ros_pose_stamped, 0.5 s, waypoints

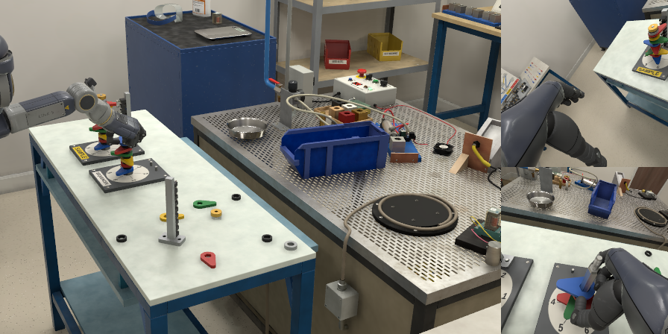R 546 -433 103, 40 8 -91, 20 -98 0, 19, tips 17 23 107, 17 69 108, 6 44 66, -10 42 59, -22 41 53. L 491 -50 342, 0 0 -100, -100 0 0, 96, tips 15 12 123, 21 -106 124, 4 -106 125, -13 -107 122, -28 -104 102. Base. Camera -1335 -691 886, 91 -5 -41, -5 -100 2
right_pose: {position: {x: 0.5460, y: -0.4329, z: 0.1033}, orientation: {x: -0.973, y: -0.100, z: -0.207, w: 0.021}}
right_gripper: {position: 0.0187}
right_thumb: {thumb_x: 0.0174, thumb_y: 0.0229, thumb_z: 0.1067}
right_index: {index_x: 0.0173, index_y: 0.0694, index_z: 0.1083}
right_middle: {middle_x: 0.0063, middle_y: 0.0438, middle_z: 0.0662}
right_ring: {ring_x: -0.0102, ring_y: 0.0421, ring_z: 0.0588}
right_little: {little_x: -0.0216, little_y: 0.0407, little_z: 0.0533}
left_pose: {position: {x: 0.4915, y: -0.0496, z: 0.3416}, orientation: {x: 0.708, y: -0.707, z: -0.001, w: 0.001}}
left_gripper: {position: 0.0960}
left_thumb: {thumb_x: 0.0150, thumb_y: 0.0120, thumb_z: 0.1231}
left_index: {index_x: 0.0211, index_y: -0.1056, index_z: 0.1242}
left_middle: {middle_x: 0.0039, middle_y: -0.1062, middle_z: 0.1253}
left_ring: {ring_x: -0.0126, ring_y: -0.1069, ring_z: 0.1215}
left_little: {little_x: -0.0282, little_y: -0.1044, little_z: 0.1022}
base: {forward: 0.0000, left: 0.0000, turn_left: 0.000}

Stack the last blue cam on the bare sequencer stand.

right_pose: {position: {x: 0.5351, y: -0.4367, z: 0.1078}, orientation: {x: -0.973, y: -0.100, z: -0.207, w: 0.021}}
right_gripper: {position: 0.0249}
right_thumb: {thumb_x: 0.0172, thumb_y: 0.0177, thumb_z: 0.1068}
right_index: {index_x: 0.0172, index_y: 0.0740, index_z: 0.1080}
right_middle: {middle_x: 0.0063, middle_y: 0.0438, middle_z: 0.0663}
right_little: {little_x: -0.0213, little_y: 0.0407, little_z: 0.0534}
left_pose: {position: {x: 0.4915, y: -0.0498, z: 0.3416}, orientation: {x: 0.708, y: -0.707, z: -0.001, w: 0.000}}
base: {forward: 0.0001, left: 0.0001, turn_left: 0.000}
